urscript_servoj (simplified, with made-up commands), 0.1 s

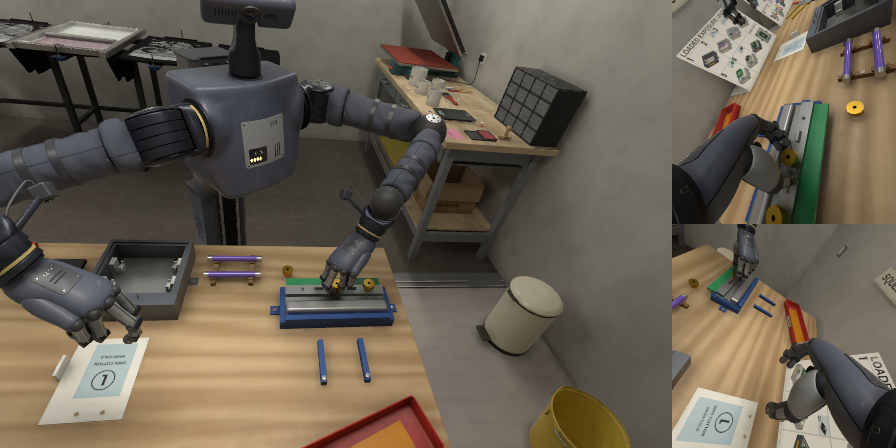R joints 122 116 -99 118 107 -82 -32, 326 -463 200, 0 0 -100, 80 60 0, 62, tips 15 8 125, 24 86 125, 6 86 125, -10 40 66, -22 39 60. L joints 89 28 -102 106 97 -43 -19, 433 -34 71, 0 1 -100, 3 100 1, 35, tips 15 -22 124, 24 -71 125, 6 -72 125, -10 -40 66, -21 -39 59. Torso joints 699. Base. Camera 733 -495 670, -46 64 -61, 74 66 13
right: servoj([2.1225, 2.0159, -1.7320, 2.0527, 1.8742, -1.4289, -0.5529])
right: rq_move(89)
right: set_thumb([0.015, 0.008, 0.125])
right: set_index([0.024, 0.086, 0.125])
right: set_middle([0.006, 0.086, 0.125])
right: set_ring([-0.010, 0.040, 0.066])
right: set_little([-0.022, 0.039, 0.060])
left: servoj([1.5535, 0.4841, -1.7788, 1.8438, 1.6963, -0.7521, -0.3293])
left: rq_move(162)
left: set_thumb([0.015, -0.022, 0.124])
left: set_index([0.024, -0.071, 0.125])
left: set_middle([0.006, -0.072, 0.125])
left: set_ring([-0.010, -0.040, 0.066])
left: set_little([-0.021, -0.039, 0.059])
set_torso([0.699])
set_base([0.000, 0.000, 0.0000])

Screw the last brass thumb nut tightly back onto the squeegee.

right: servoj([2.1292, 2.0143, -1.7316, 2.0534, 1.8736, -1.4344, -0.5485])
right: rq_move(88)
right: set_ring([-0.010, 0.040, 0.065])
right: set_little([-0.021, 0.039, 0.060])
left: servoj([1.5769, 0.5130, -1.8015, 1.9648, 1.3606, -0.7206, 0.2121])
left: rq_move(164)
left: set_middle([0.006, -0.071, 0.125])
left: set_ring([-0.010, -0.041, 0.066])
left: set_little([-0.021, -0.040, 0.059])
set_torso([0.698])
set_base([0.000, 0.000, 0.0002])
